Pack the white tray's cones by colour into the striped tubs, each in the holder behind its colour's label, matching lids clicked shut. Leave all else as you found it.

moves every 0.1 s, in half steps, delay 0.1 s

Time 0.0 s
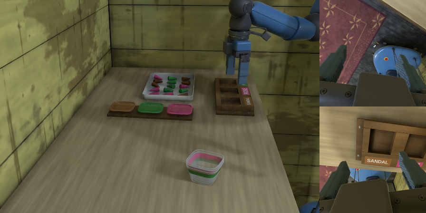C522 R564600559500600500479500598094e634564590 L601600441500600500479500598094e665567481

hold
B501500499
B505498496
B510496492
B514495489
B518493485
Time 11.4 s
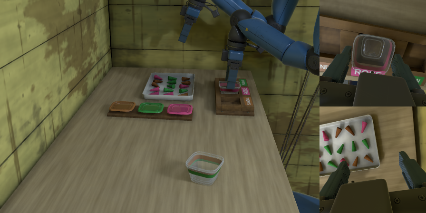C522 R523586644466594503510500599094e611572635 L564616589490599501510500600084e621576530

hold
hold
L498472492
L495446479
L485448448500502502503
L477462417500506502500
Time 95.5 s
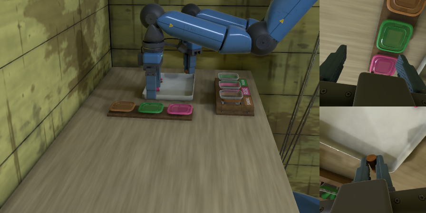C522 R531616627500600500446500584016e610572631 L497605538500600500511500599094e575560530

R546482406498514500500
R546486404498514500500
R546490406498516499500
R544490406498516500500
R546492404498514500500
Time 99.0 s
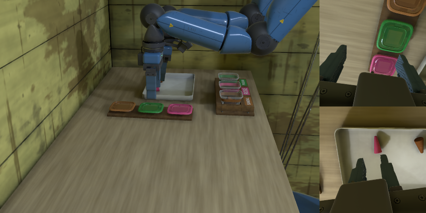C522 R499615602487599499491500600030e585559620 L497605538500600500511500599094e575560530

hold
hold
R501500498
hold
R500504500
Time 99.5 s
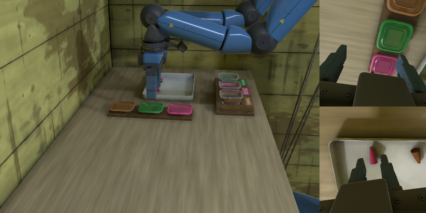C522 R496618604486599498491500600030e582557621 L497605538500600500511500599094e575560530

R500524500
R500544498
R501536498
R502520500500500500485
R500510500
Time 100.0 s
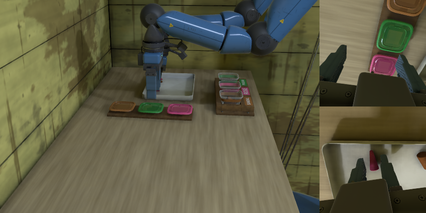C522 R496625603486599499491500600030e582556620 L497605538500600500511500599094e575560530

R500504500
hold
hold
R500500500
hold
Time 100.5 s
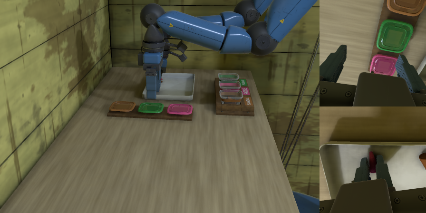C522 R496626603486599499491500600016e581556620 L497605538500600500511500599094e575560530

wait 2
R508470498
R520444497
R551442491
R582450483
R600462481
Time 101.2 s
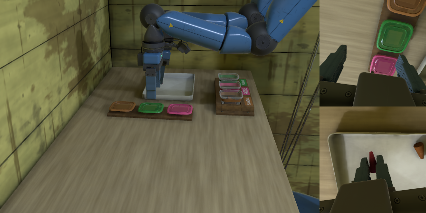C522 R501617602486599498491500600016e588561621 L497605538500600500511500599094e575560530

R606474479501502498500
R608482479
R610486478500500498500
R610490478
R610492478
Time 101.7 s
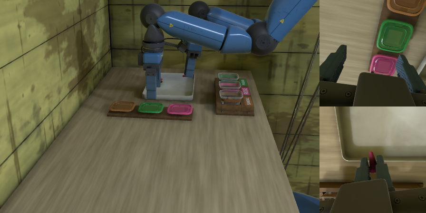C522 R530610597486599499492500600016e611572623 L497605538500600500511500599094e575560530

R610496478
R608502479500500498500
R598518481
R580534484
R547548490
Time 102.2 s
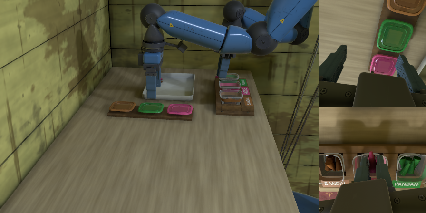C522 R559610591487599499492500600016e633576630 L497605538500600500511500599094e575560530

R516550496500500498505
R502532500
hold
hold
hold
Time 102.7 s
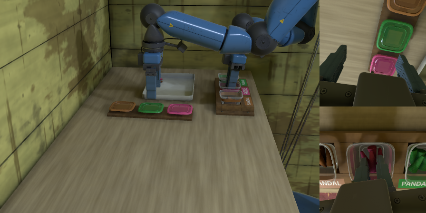C522 R565619590488599499492500600021e639576633 L497605538500600500511500599094e575560530

hold
R497472503
R487446507500498500509
R460450520501496498500
R433466536501492496500
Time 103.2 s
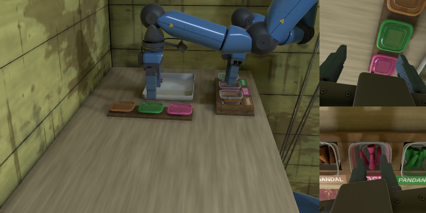C522 R564613591487599499491500600030e637576632 L497605538500600500511500599094e575560530

R415482548503488495500
R408492552503486495500
R406500553503486495500
R406504553503486495500
R406506553501486496500
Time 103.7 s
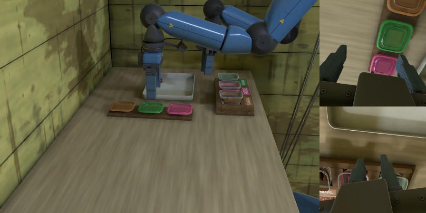C522 R541609603493600499480499598030e618574626 L497605538500600500511500599094e575560530

R406508553501486496500
R408510552501486496500
R407512550501486498500
R407516550503486497500
R411522549503486497500
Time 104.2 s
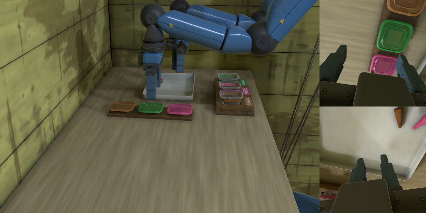C522 R515611618498600499467500594030e595566627 L497605538500600500511500599094e575560530

R428528541501490498500
R447530528
R472520513500498502500
hold
hold
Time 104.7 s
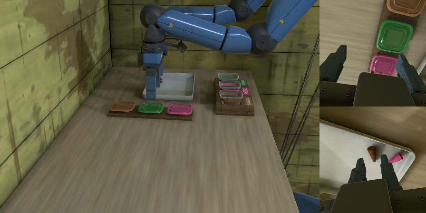C522 R498618628501600500460500592030e577554630 L497605538500600500511500599094e575560530

hold
hold
hold
R498502499
hold
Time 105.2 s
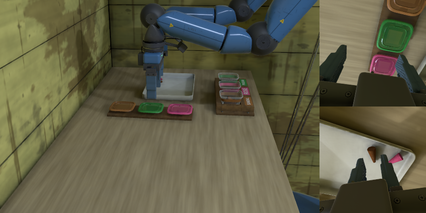C522 R498618627500600500460500592030e578554630 L497605538500600500511500599094e575560530

hold
hold
R500524500
R500546500
R500538500
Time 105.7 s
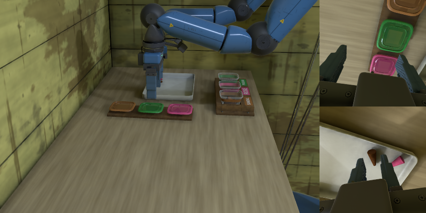C522 R497622627500600500460500592030e577553630 L497605538500600500511500599094e575560530

R500522500500500500484
R500510500
R502504500
hold
hold
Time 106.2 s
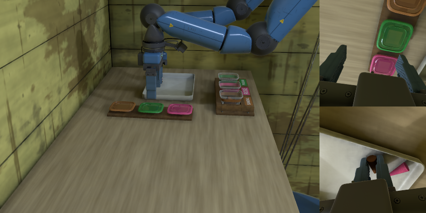C522 R497627627500600500460500592016e576552630 L497605538500600500511500599094e575560530

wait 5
R500498502
hold
hold
R502500500
hold
R502494500
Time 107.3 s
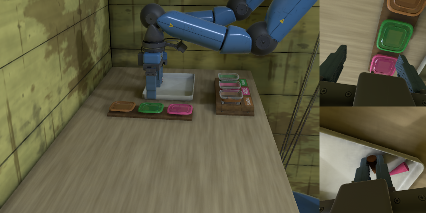C522 R498627627500600500460500592016e576553630 L497605538500600500511500599094e575560530

R505472497
R512452489
R533448467500502500500
R554454445500504500500
R565466432500506500500
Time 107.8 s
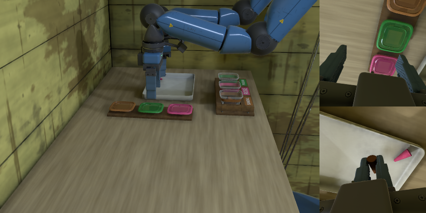C522 R503617622500600500461500592016e581557629 L497605538500600500511500599094e575560530

R570476427500506498500
R574486426500506498500
R574490426500506498500
R572490424500506498500
R572492424500506500500
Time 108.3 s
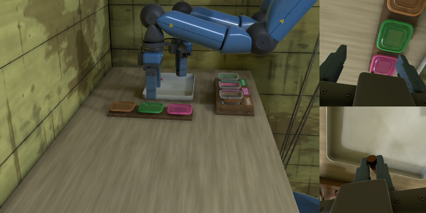C522 R522611602500600500466500594016e597566622 L497605538500600500511500599094e575560530

R574492424500506500500
R574492426498506499500
R574494426498504499500
R572496426500504498500
R572498426500506498500
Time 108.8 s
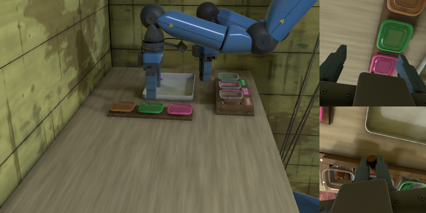C522 R543609582500600500471500596016e610571618 L497605538500600500511500599094e575560530

R572504426500506500500
R567516431500504500500
R555526441
R534538465498502499500
R514544488498502499505
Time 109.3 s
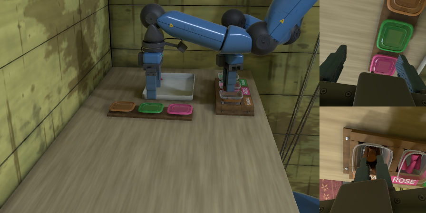C522 R560613564500600501475499597016e618573615 L497605538500600500511500599094e575560530

R502528500
R500508500
hold
hold
hold
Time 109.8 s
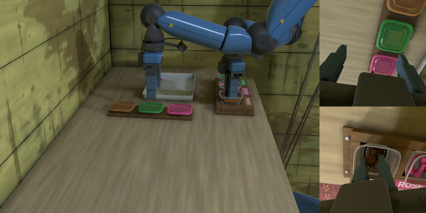C522 R561618563500600500476500597021e620573616 L497605538500600500511500599094e575560530

hold
hold
hold
hold
R497476503
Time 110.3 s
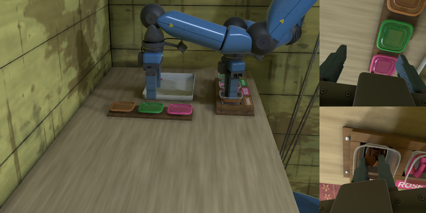C522 R561618563500600500476500597021e620573616 L497605538500600500511500599094e575560530

R489452513500502500509
R470452536500508500500
R451466560500516500500
R440480575500524500500
R436492580502528500500
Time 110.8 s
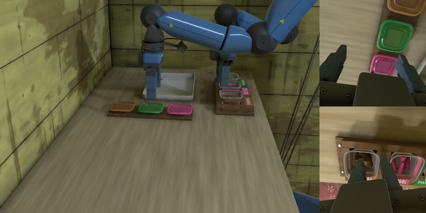C522 R553609573500600499484501599030e617573617 L497605538500600500511500599094e575560530

R436498582502528500500
R436502580500528502500
R436504580500528502500
R436506582502528500500
R436506580502528500500
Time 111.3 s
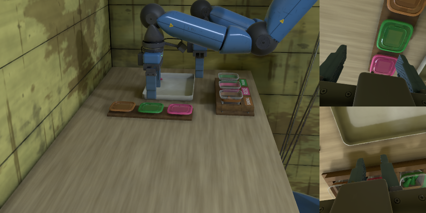C522 R535609596500600499512501599030e609571621 L497605538500600500511500599094e575560530

R436508580500530502500
R436506580500530502500
R436506580500528502500
R436508580502528500500
R436510580502528500500
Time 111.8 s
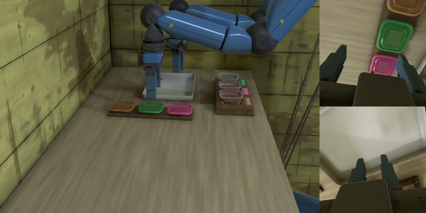C522 R517611618500600499539500592030e596566626 L497605538500600500511500599094e575560530

R436514580500526502500
R439518575500524502500
R451524560500518502500
R466528544500508502500
R483518521
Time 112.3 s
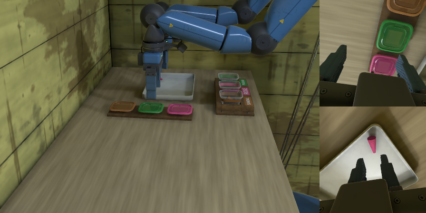C522 R501617638500600500558500582030e581557634 L497605538500600500511500599094e575560530

R495504503
hold
R502500500
hold
R500500500500502500500
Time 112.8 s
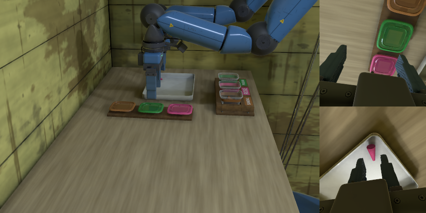C522 R499618639500600500557500582030e579555635 L497605538500600500511500599094e575560530

R500512500
R500536500
R502542500
R502528500
R500514500500498500482
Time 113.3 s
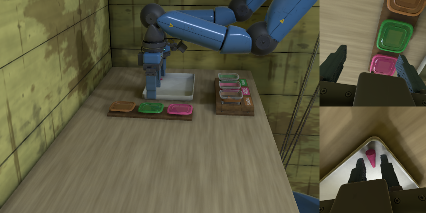C522 R499625639500600500558500581030e578555635 L497605538500600500511500599094e575560530

R500508500
hold
hold
hold
hold
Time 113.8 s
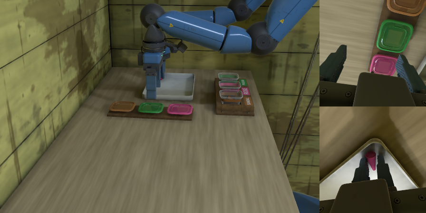C522 R499627639500600500557500582014e578554635 L497605538500600500511500599094e575560530

hold
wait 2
R505472497
R514446488
R539444467500498502500
R565454448503496503500
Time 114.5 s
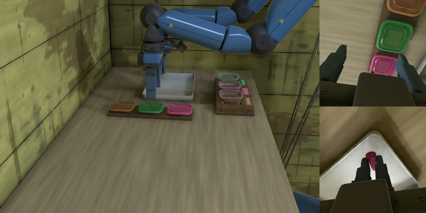C522 R501619638499600500557500582014e580556635 L497605538500600500511500599094e575560530

R579466439503494503500
R585476435501492504500
R586484433502492501500
R584488433502492501500
R584490433503492503500
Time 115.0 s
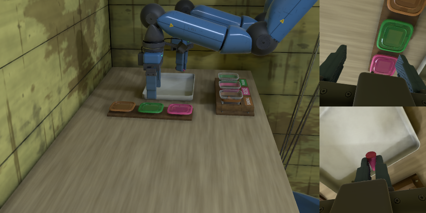C522 R523611620496600502552500585014e602569628 L497605538500600500511500599094e575560530

R586492433501494504500
R586492433501494504500
R586494433503492503500
R586498433502492501500
R584502433502492501500
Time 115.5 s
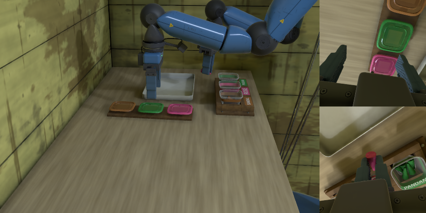C522 R547609602491599504546500589014e622575627 L497605538500600500511500599094e575560530

R579514439502494501500
R569526446500496502500
R543538465
R519544485500500500507
R505530497
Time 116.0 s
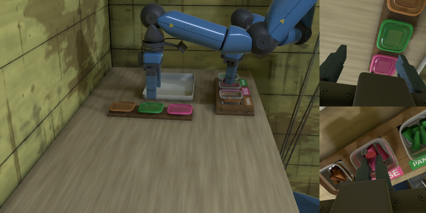C522 R564616589489599506542500591014e634576630 L497604538500600500511500599094e575560530

hold
hold
hold
hold
hold
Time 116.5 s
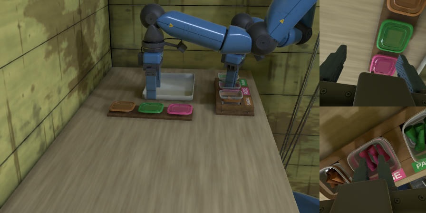C522 R564618589489599506542500591021e635576630 L497605538500600500511500599094e575560530

hold
R501472506500498500500 L526508514501500504500
R502446516500498500540 L554518528500502508500
R505444544500496500540 L575526535501504512500
R509452576500492502540 L580532540501504514500
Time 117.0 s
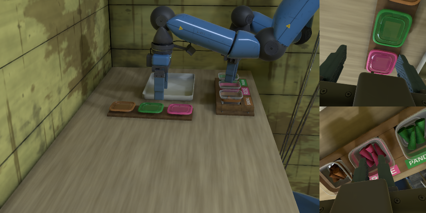C522 R564611591489599505541500591021e635576630 L504607542496600501512500599094e582565531

R511464594500488502540 L568538532501502512500
R511476600502488501540 L547536523502502508500
R509484601502488501540 L521524511
R509488601502488501540
R509490603505488503529
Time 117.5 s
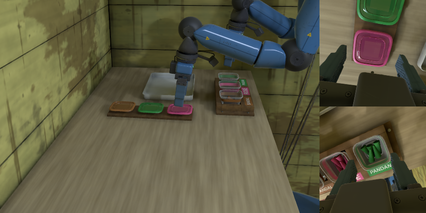C522 R567603618486599504531501595072e645576634 L518615549488599502514500599094e601573530

R509492603505488503500 L500498500
R509496603503488503500
R511500600503488503500
R508512582
R504522559502496500500
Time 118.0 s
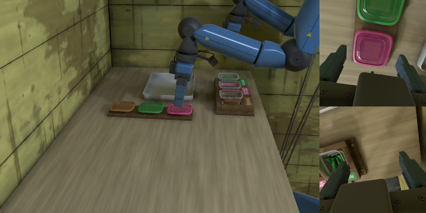C522 R570602645483599504520500598094e652575630 L518615549488599502514500599094e601573530

R502518531502498500500
hold
hold
hold
L500522500500498500500
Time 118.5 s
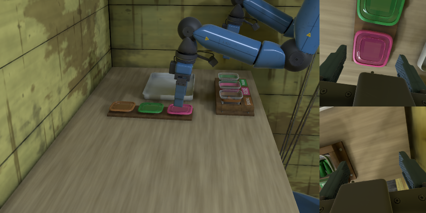C522 R570604651483598504519499598094e652575628 L518615549488599502514500599094e601573530

L500544500
L502540500
L502526500500500500486
L500514500
L500506500
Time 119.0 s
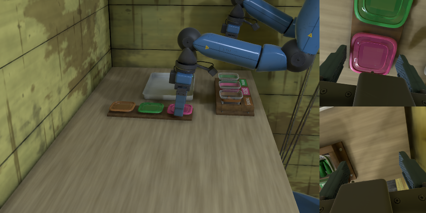C522 R570605651483598505519499598094e652575628 L518624549489599502513500599093e602573530

hold
hold
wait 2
L505474505
L513448511
L536446530500498500500
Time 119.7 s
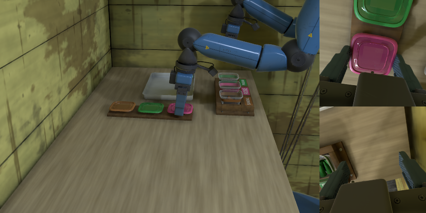C522 R570605651483599505519499598094e652575628 L518622549488599502513500599082e602573530

L558454549
L571466561500498500500
L576476563500498500500
L576482565500498500500
L576486565500498500500
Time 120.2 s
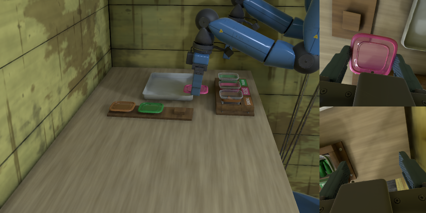C522 R570605651483598504519499598094e652575628 L533610562488599501511500599082e611575531

L576490565500498498500
L577490567501498498500
L577492567502498500500
L574498564502498500500
L561506553
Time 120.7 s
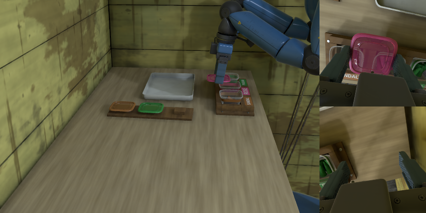C522 R570605651483599505519499598094e652575628 L554607581487599501509500600082e619576531

L545512538500498498500
R500500500 L524510521
hold
hold
hold
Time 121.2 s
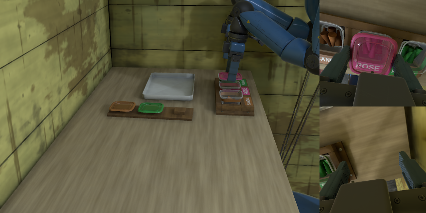C522 R570605651483598504519499598094e652575628 L564609589488599500508501600082e620576531

L500522500
L500542500
L500536500
L500520500502500500504
L500510500
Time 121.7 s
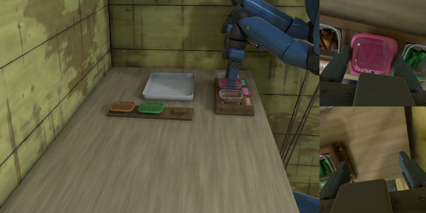C522 R570605651483598504519499598094e652575628 L564615589488599501508500600082e621576530

hold
hold
hold
hold
hold
hold
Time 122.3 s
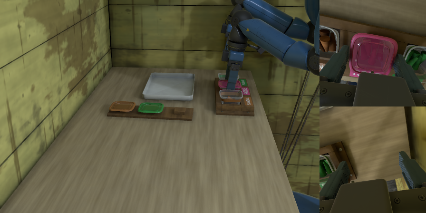C522 R570605651483598504519499598094e652575628 L564617589488599501508499600086e622576529

L500494500499500494500
L500488500499500486500
L500486500498500484500
L500488500499500486500
L502494500
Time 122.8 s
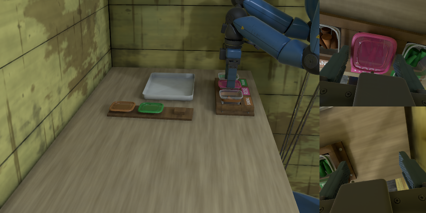C522 R570605651483598504519499598094e652575628 L564614589498600500508500600086e619576532

L502498500500500498500
hold
L500498500500500500476
hold
hold
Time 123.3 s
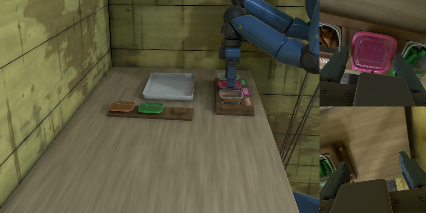C522 R570605651483598505519499598094e652575628 L564614589500600500508500600086e618575533

hold
hold
hold
L500502500
L500508500
L500512500
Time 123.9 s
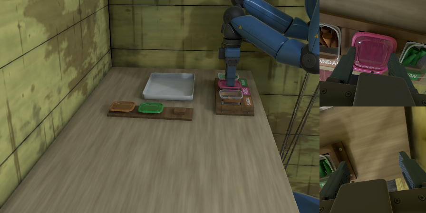C522 R570605651483598505519499598094e652575628 L564614589500600500508500600062e618575533

L502514500
L502518500
L502524500
L500528500
L500530500
